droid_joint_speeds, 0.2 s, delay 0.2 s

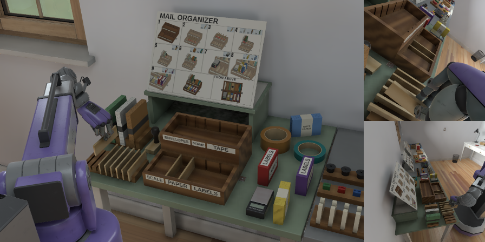R joints -33 86 94 -30 -103 126, 552 211 926, 7 4 -100, -6 -100 -5, 2, tips 15 39 122, 23 57 121, 6 56 123, -8 29 67, -17 31 58. Torso joints 676. Base. Camera -531 -626 1822, 75 38 -54, 41 -91 -7

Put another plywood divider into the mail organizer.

[0.24, -0.12, -0.089, -0.37, 0.08, -0.33, 1.00, -0.004, -0.007, 0.001, 0.000, 0.000, 0.000, 0.000, 0.000, 0.000, 0.000, 0.004, -0.005, 0.000, 0.000, 0.000, 0.000, 0.000, 0.000, 0.00]
